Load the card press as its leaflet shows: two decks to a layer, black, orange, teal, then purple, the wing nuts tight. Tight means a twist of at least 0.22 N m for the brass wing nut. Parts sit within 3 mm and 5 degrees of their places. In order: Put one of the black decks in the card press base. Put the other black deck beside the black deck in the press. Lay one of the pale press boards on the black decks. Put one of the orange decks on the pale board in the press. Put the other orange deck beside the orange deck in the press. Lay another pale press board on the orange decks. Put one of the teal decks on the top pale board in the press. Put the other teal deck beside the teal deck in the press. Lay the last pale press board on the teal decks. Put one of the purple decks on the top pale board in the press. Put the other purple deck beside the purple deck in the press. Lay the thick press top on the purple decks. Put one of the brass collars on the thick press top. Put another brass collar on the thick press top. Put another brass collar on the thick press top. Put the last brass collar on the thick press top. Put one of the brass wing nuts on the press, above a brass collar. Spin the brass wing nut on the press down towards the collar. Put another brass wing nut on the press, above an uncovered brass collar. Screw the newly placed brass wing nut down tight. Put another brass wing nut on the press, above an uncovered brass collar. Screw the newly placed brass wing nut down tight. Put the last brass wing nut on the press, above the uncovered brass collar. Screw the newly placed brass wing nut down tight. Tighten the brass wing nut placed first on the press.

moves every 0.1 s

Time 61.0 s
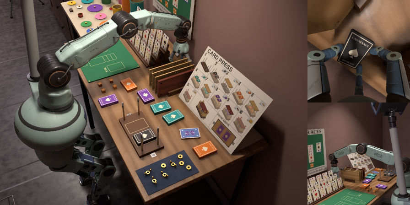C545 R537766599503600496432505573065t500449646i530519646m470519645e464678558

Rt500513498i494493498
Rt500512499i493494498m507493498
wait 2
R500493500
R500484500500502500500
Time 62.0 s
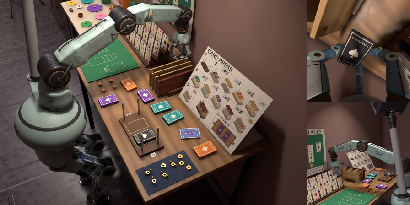C545 R537748599503600495448505585062t500450646i527519645m472519645e462672557

R497450494500534501500
R493458485500536501500
R487472473500536500500
R481482462500536500500
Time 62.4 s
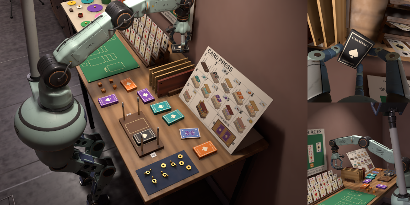C545 R534730593500600495499505600062t500450646i527519645m472519645e459661552

R478489454500537501500i496492498m505492498
R476492450499537501500
R476494450499537501500
R476493450500537501500
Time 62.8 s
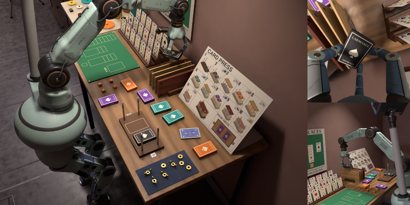C545 R524727572497600496552505585062t500450647i527519645m473519645e449641539

R475493449500537501500
R475494450499536501500
R476495451499536501500i497492498m504492498
R476495450499537501500
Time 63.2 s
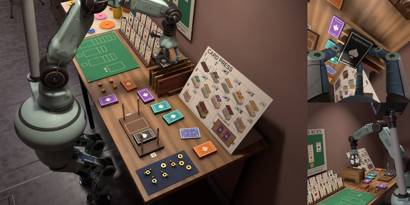C545 R513724550495600499589505544062t500450647i528519645m473519645e438629528

R476495450500536501500
R475496450500536501500
R475496450499536500500
R476496450499536501500
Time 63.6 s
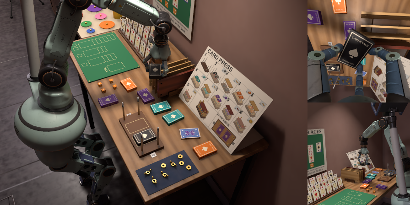C545 R502722528496600502599505491062t500450647i528519645m473519645e427622520

R476498450499536501500
R476501450499537501500m503491499
R475504450499537500500
R475506450499535500500
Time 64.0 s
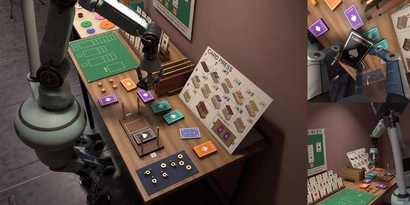C545 R492723506497600505579505439062t500450647i528518645m472519646e418618516

R476506451500532501500
R477507451500529501500
R479512456499520500500
R482520463499511500500
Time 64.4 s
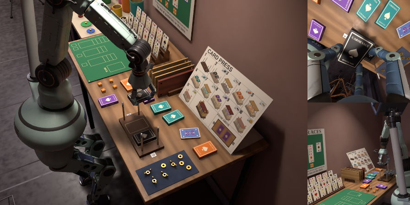C545 R482727485499600506548506412062t500449647i528518645m472519646e416617513

R489532475499505501500
R495542486
R498547495
R500545499i498492499m503491498
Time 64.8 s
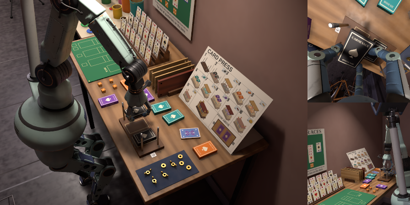C545 R478743478499600506543506410062t500449647i528518645m472519646e425621507

R500533500
R500521501
R500510500
R500502500
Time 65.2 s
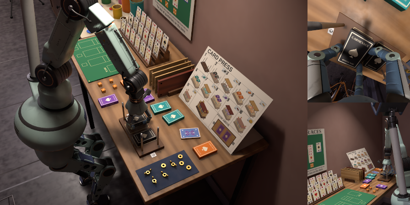C545 R478754478499600506544506410062t500449647i528518645m472518646e432624504

R500499500500500499500
hold
hold
R500502500
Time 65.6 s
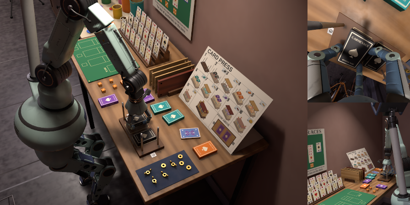C545 R478754478499600505544505410062t500449647i528518645m472518646e432624504

R500505500
R500509500499500501500
R500512500
R500513500
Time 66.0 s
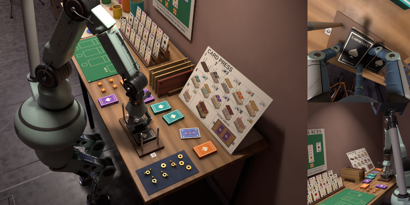C545 R478757478499600505544505410062t500449647i528518645m472518646e435626503

R499512500
R499508500
R500504501
hold
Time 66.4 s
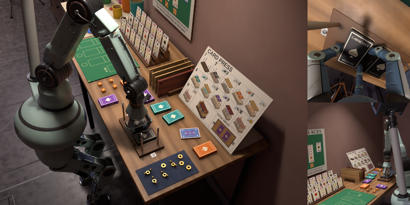C545 R478761478499600504544505410062t500449647i528518645m472518646e437627502

R500501500
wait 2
Rt500510499i499495499m503495498
Rt500503500i500498500m501498500
Rt500499500i501500500m499500500
Rt500497500i503501500m497501500
Rt500495500i505502500m495502500
Rt500490500i519509501m480509501
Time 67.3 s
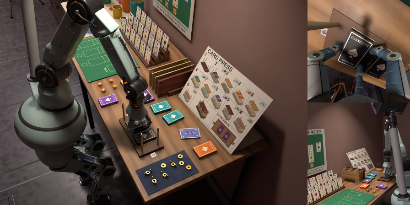C545 R478761478499600505544505410068t500445647i530520646m470520645e437627502

Rt500494500m482508501
Rt500501500i512505500m488505500
Rt500506500
Rt500506500i501500500m499500500
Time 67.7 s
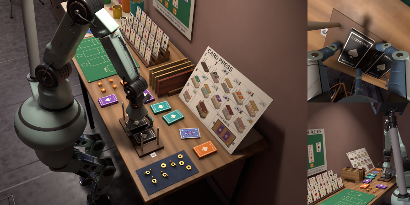C545 R478761478499600505544505410094t500443647i546527646m454527646e437627502

R500499500
R500494500
R500489500
R500486500
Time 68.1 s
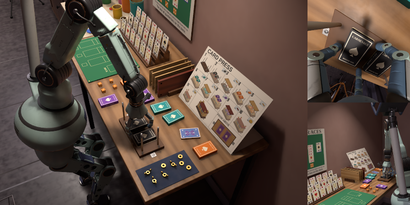C545 R478759478499600505544505410092t500446647i547527646m453527646e435626503

R500486500
R500492500
R500497500
hold
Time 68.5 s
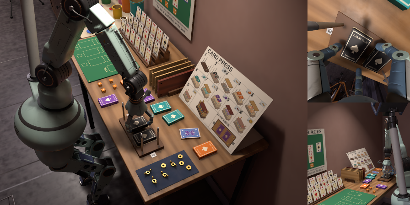C545 R478755478499600505544505410092t500446647i547527646m453527646e433625504

hold
R500494500500497501500t500505500i495497500m505497500
R500485500500494501500t500511500i489494500m511494500
R500473500500487500500t500511500m511494500
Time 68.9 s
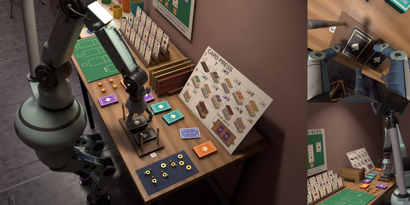C545 R478750478498600504550505413077t500453647i540523647m460523646e431624505

R500463500500478500500t500512500i490494500m510494500
R501459502501471500500t500512500i490494500m510494500
R502459505501466501500t500512500i490494500m510494500
R506467514501463501500t500513500i490494500m510494500
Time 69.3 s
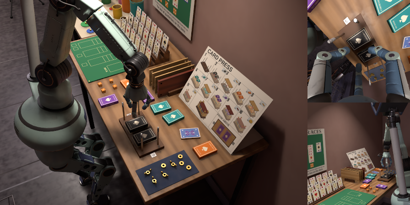C545 R479733479496600503583505444049t500468647i528516647m472516647e421619510

R510477524500463501500t500513500i490494500m510494500
R514488534500463501500t500503500i495497500m505497500
R516495540501463502500t500504498i494497498m506497498
R518498543501464502500t500503500i496498500m504498500
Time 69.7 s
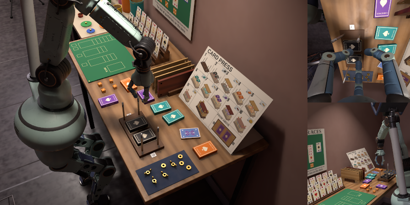C545 R485728495492600500600508497030t500477646i520512646m480512646e419618514

R518498543501464501500t500504499i497498499m503498499
R518498543501464500500t500505499i495497498m505497498
R518499544500463500500t500501500i499500500m501500500
R518500543500464501500t500503499i496498499m504498499
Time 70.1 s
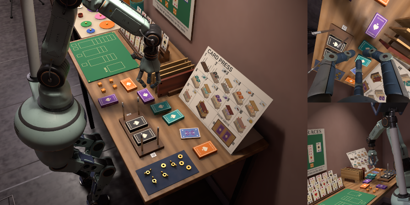C545 R492728514492600495586509551022t500481646i517510645m483510645e422620518

R519501542500464501500t500499501i501501501m499501501
R520502542501463500500t500503499i497498499m503498499
R520502542501463500500t500499501i500500501m499500501
R520502542500464500500t500498501i501501501m498501501
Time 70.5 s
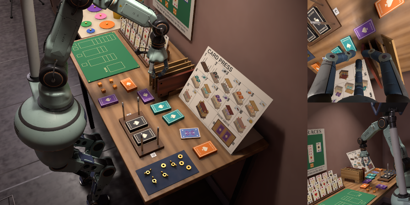C545 R501728532495599491546510588020t500482646i515509645m484509645e429623523

R520502543500464500500
R520502543500463500500
R519502542500464500500
R519502542500465500500
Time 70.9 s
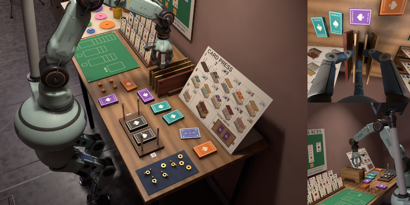C545 R510729551500599488493512599024t500480647i517510646m483510646e436628530

R519503542500466499500
R518506538500473499500
R514508532500481499500
R509509521500490499500
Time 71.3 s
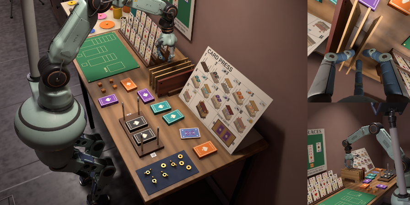C545 R517732566505599488458513590024t500480647i517510646m483510646e442635537

R505509510501496500500
R502506503501499500500
hold
hold
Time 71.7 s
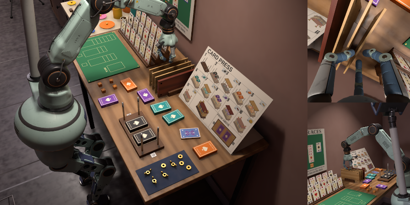C545 R517734568505599489457512589024t500480647i517510646m483510646e443636539

hold
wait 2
R500503500
R500507500
R501512500
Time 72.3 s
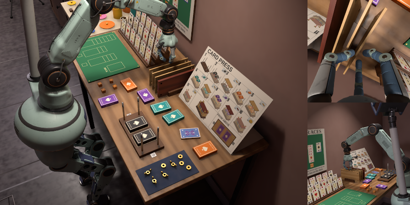C545 R517735568505599489457512589024t500480647i517510646m483510646e444637539

R501517500
R500518500
R500516500
R500512500
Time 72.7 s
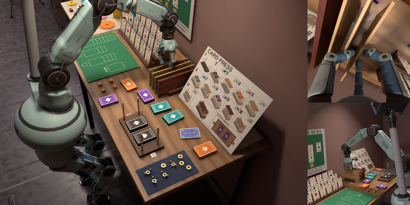C545 R518742568505599489457512589024t500480647i517510646m483510646e446639540

R500508500
hold
R500501500
hold
hold
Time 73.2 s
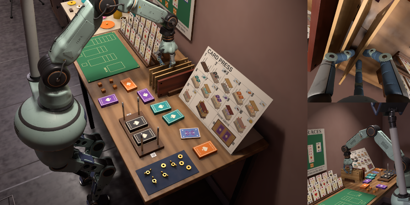C545 R518744568505599489457512589024t500480647i517510646m483510646e447640541

Rt500505500i497498501m503498501
hold
Rt500505500i496497500m504498500
Rt500505500i495497500m505497500
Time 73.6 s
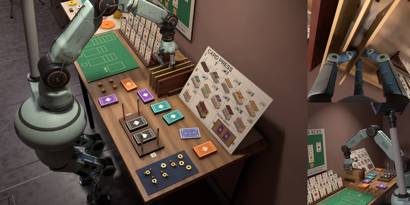C545 R518744568505599489457512589015t500486647i513508647m486508647e447640541

Rt500505500i495497500m505497500
Rt500505500i495497500m505497500
Rt500500499i500499499m506497499
Rm506496499
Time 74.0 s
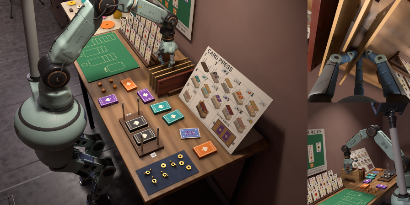C545 R518744568505599489457512589009t500487647i510507647m491507647e447640541

Rm506496499
Rt500502499i498499499m502498498
Rt500514493i485491491m514490489
Rt500524486i472484479m526484477
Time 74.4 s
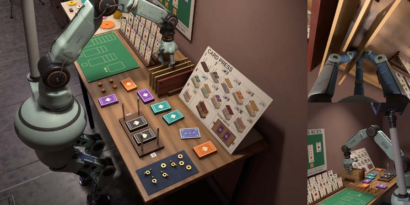C545 R518745568505599489457512589002t500487646i507505645m495505645e447640541

Rt500530479i468481470m531480468
Rt500529480m531480469
R500497500
R500492500i470481472
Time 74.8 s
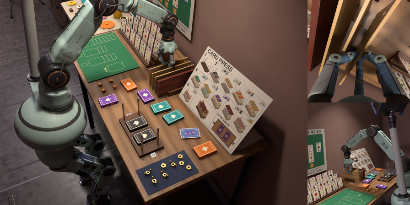C545 R517744568505599489457512589001t500489646i506505644m496505645e447640541

R500483500
R501473500
R501462500
R500453500
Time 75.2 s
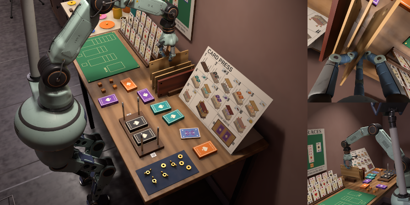C545 R518730568505599489457512589000t500489645i506505644m496505645e443636539

R499449500
R499448500499501499500
R499454499499505497500
R499464498500510495500
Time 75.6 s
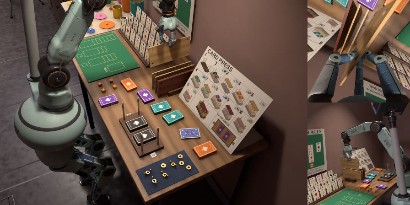C545 R518710568508599488462514591000t500489645i506505644m496505645e438631536

R499477497500515492500
R499488495501521488500
R498496494502525485500
R497499493504527484500
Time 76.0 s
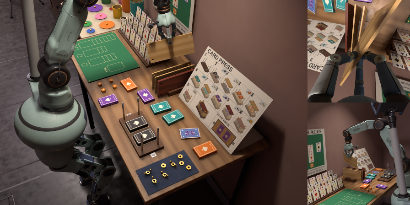C545 R517705565522597486496515599000t500489645i506505644m496505645e430626533

R497501492506527483500
R497502491508526483500
R497503491511525484500
R496503490513525485500
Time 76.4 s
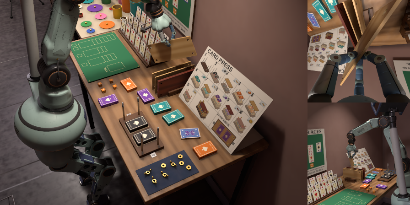C545 R517706561540591488536497593000t500489645i506505644m496505645e421621529

R496503488514525485500
R496503487516524486500
R496503486518524487500
R496504485519523488500
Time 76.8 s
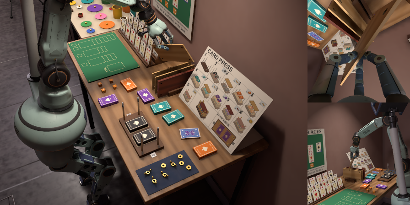C545 R515707556554584493562466570000t500489645i506505644m496505645e413617524

R495505483521522490500
R495506481522520491500
R495507475522517491500
R493510468522513492500
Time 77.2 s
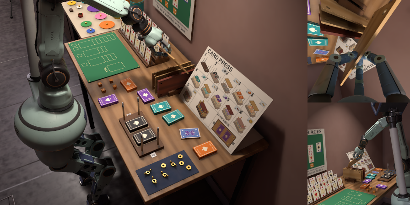C545 R513710547564577504571439535000t500489645i506505644m496505645e406615519

R490512461521509492500
R489512454519506490500
R488511450514502489500
R488509448509498489500
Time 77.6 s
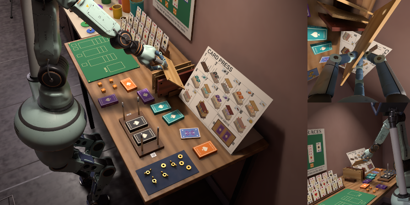C545 R509715527574564518563423513000t500489645i506505644m496505645e400614518

R488509447503494489500
R488510446499491489500
R487511448497490489500
R485511449497490490500
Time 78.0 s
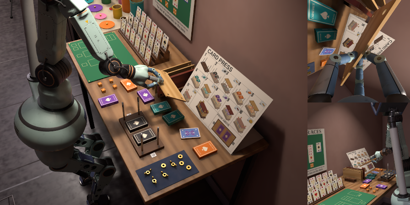C545 R503719505581552529548415521000t500489645i506505644m496505645e408615516

R480511451499491490500
R475511453501492490500
R469511456505494489500
R465511460508496488500
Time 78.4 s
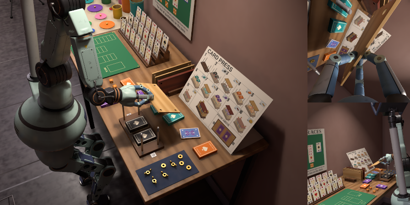C545 R491723486584537540531407520000t500489645i506505644m496505645e422620498

R463511464511497487500
R463511466513499485500
R467511470512500486500
R473512476510501488500
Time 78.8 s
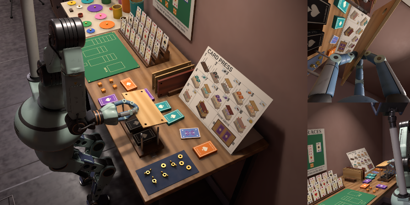C545 R476726471589512544512401503000t500489645i506505644m496505645e426633468

R482512485508501491500
R491510492505500495500
R497507497502500498500
hold
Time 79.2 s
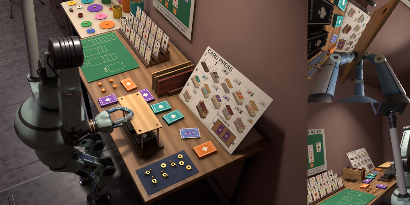C545 R472730468590503544505400497000t500489645i506505644m496505645e426642454

hold
R500501500
hold
hold
hold
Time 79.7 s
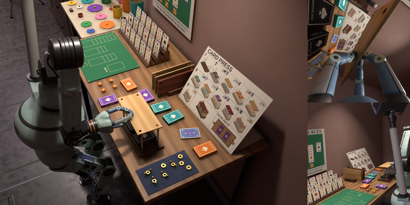C545 R472730468590503544505400497000t500489645i506505644m496505645e426643454

R501502501500500499500
R501504501501499498500
R502508502501499497500
R502510502501499497500
